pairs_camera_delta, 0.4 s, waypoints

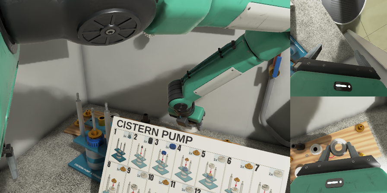R 166 100 887, 31 50 81, 84 25 -48, 56. L -388 204 602, -1 89 46, -93 16 -32, 110. Base. Camera 1402, 0 -89 -46

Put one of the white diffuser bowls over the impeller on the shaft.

R: position x=-124 y=-49 z=-62 rotation rx=+0.2 ry=-1.1 rz=-0.6 grip=-10 | L: position x=+0 y=+0 z=+0 rotation rx=+0.1 ry=+0.0 rz=+0.0 | base forward=+0 left=+0 turn_left=+0.0
